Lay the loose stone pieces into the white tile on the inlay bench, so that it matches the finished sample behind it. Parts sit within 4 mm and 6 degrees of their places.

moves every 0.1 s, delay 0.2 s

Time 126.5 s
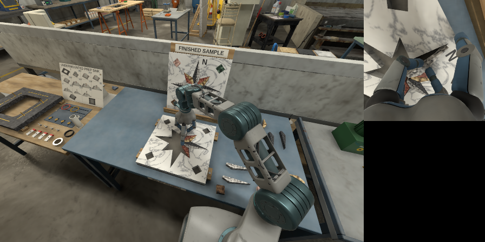C547 R507660381502600500598498480012t500485657i598500655m500515657r403500656e544579323

R500501500
R500501500
hold
hold
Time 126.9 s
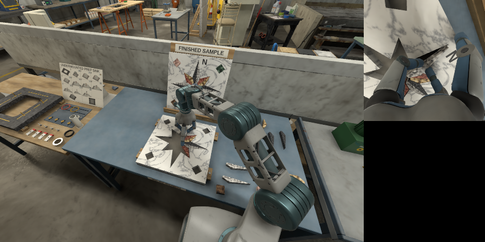C547 R507661381502600500598498480012t500485657i598500655m500515657r403500656e544579323

Rt500507497m500488494
R500499500t500502499m500496498
R500498500t500499500m500501500
R500497500t500497500m500503500
R501494500t500495500m500505500
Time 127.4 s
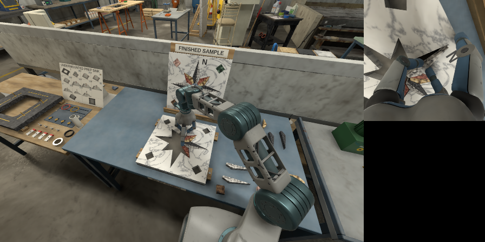C547 R507662381502600500598498480012t500485657i598500655m500516657r403500656e544579323

R503491500500499500500t500486500i512500494m500514500r488500493
R511489501500495501500i515500491r485500492
R523489503500489501500i518500489m500509500r481500488
R536492506500484502500i516500489r485500490
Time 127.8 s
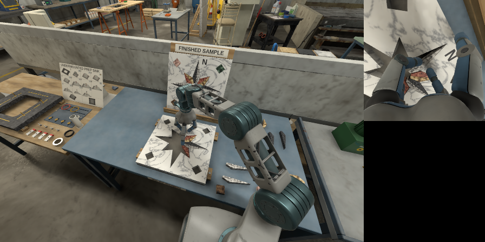C547 R507659381502600500598498481025t500478658i600500655m500522658r401500655e544578322

R545496507501479502500i512500491r488500491
R550498507501476502500r492500494e532497494
R552499507501476502500i504500496r495500496e533500494
R553500508501476502500e532500496
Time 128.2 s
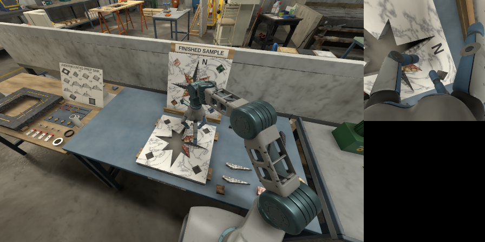C547 R521656383499600501600501504042t500469657i620500642m500531658r381500642e554575320

R553500508502475502500e531500497
R553500508502475502500e531502497
R553500508502475502500e531505498
R553500508502475502500
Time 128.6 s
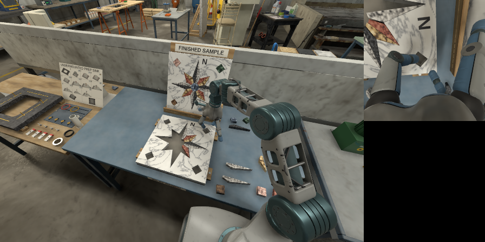C547 R544655386495600502591503540042t500469657i624500638m500531658r376500638e568574318

R553500507503476502500
R551502507503476502500
R549504508503477501500
R544507507503479501500
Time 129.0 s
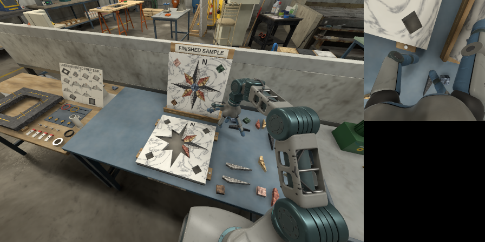C547 R567655389491600504570504571042t500469657i624500638m500531658r376500638e581577317

R537509505503483501500
R528511504502487501500
R519513503501491500500
R509512502e505511501
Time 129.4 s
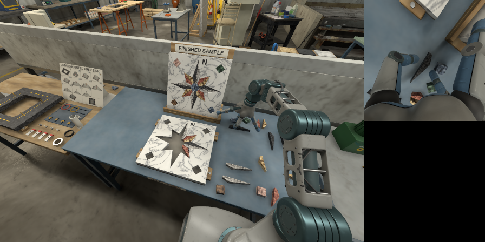C547 R586658392488599505544501590042t500469657i624500638m500531658r376500638e592581319

R503508501501499500500
R501504500
hold
hold
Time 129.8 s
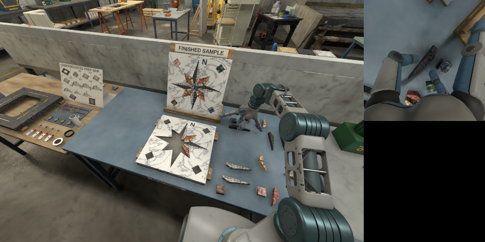C547 R592663393487599505536500593042t500469657i624500638m500531658r376500638e595585320

R499499500
hold
hold
R500506500t500505500m500494500
R500512499
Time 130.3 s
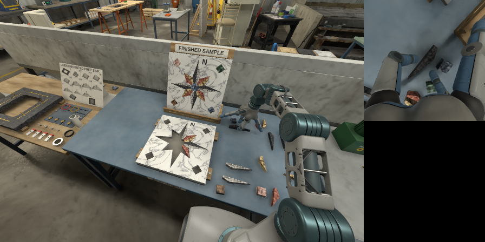C547 R592663393487599505536500593042t500469657i624500638m500531658r376500638e595585320

R500511499t500505500m500494500
R500507500t500505500m500494500
Rt500505500m500494500
Rt500505500m500494500
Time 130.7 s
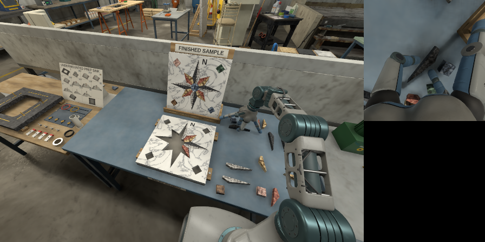C547 R592667392487599505536500593033t500474657i624500638m500525658r376500638e595587320

Rt500505500m500494500
Rt500505500m500494500
Rt500505500m500494500
Rt500505500m500494500
